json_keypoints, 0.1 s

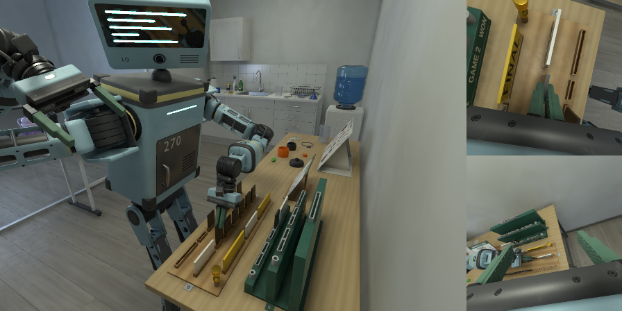R 222 -402 519, 74 18 -64, 1 -97 -25, 110. L 313 -102 90, 0 -38 -93, -100 0 0, 5. Base. Camera 660 -675 632, -42 82 -38, 89 45 -1
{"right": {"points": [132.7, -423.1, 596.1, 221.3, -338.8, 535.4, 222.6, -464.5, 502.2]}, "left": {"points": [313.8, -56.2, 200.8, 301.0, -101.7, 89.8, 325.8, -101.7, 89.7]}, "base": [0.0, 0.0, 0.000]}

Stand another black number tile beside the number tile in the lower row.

{"right": {"points": [132.6, -423.2, 596.4, 221.1, -338.9, 535.6, 222.5, -464.6, 502.4]}, "left": {"points": [319.9, -52.3, 228.2, 309.5, -97.7, 117.1, 329.5, -97.7, 117.1]}, "base": [-0.1, 0.1, 0.000]}
